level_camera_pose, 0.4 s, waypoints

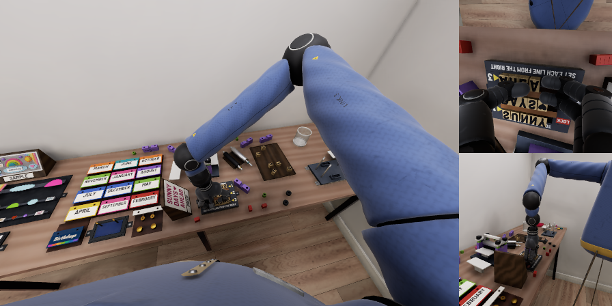R -67 720 321, 17 98 4, -96 17 -22, 17, tips 0 -21 158, 15 19 160, -15 18 159. Base. Camera 754, 0 74 67, 100 0 0
R483680330517598504404517478017t500500500i500500500m500500500 B500500500

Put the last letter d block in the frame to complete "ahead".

R484675331517599503405517475020t500499500i500499500m500502501
